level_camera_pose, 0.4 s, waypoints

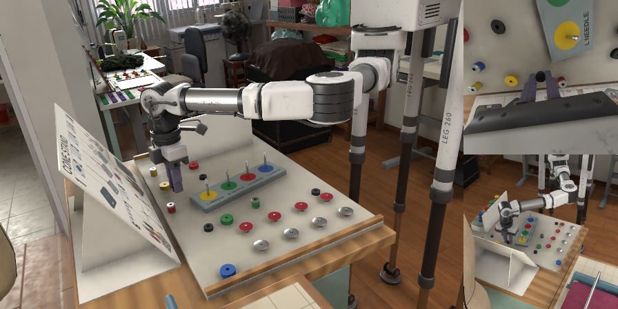R -184 448 780, 0 100 0, 52 0 -85, 19. Base. Camera 501, -4 44 90, 99 10 0
R454612445500600500552500415019 B500500500

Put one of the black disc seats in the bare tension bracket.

R473598440500600500556500417000
